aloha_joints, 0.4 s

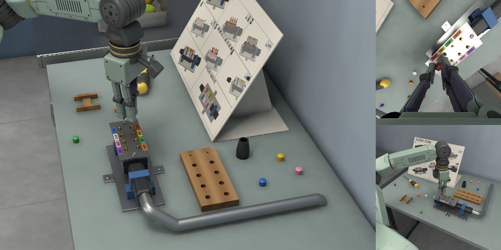R joints -59 115 72 103 61 101 -7, 664 9 118, 0 0 -100, -69 -72 0, 13. Torso joints 582. Camera 521 -1103 905, 19 78 -60, 97 -24 0
[-1.038, 2.004, 1.249, 1.802, 1.065, 1.755, -0.116, 0.11, 0.582]

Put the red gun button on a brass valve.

[-1.030, 1.983, 1.280, 1.823, 1.092, 1.727, -0.125, 0.00, 0.582]
